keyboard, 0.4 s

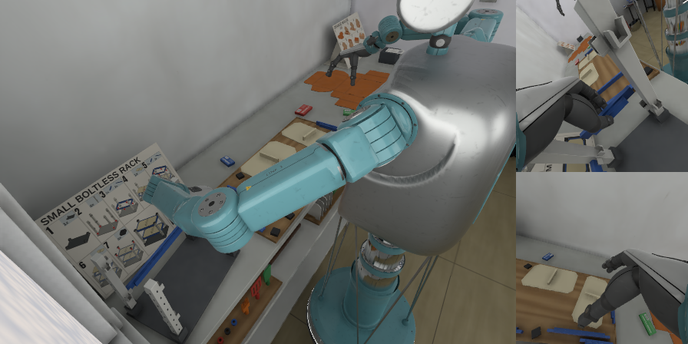R 288 481 1088, -33 92 -23, -61 -2 79, 96, tips 15 -12 123, 21 106 124, 4 106 125. L -199 694 614, 6 100 3, -56 6 -83, 10, tips 17 -34 124, 21 -60 126, 4 -58 126. Base. Camera 835, -4 65 76, 100 6 0

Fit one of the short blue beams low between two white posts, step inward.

L> a7 f4 s7 e5 j2 x10
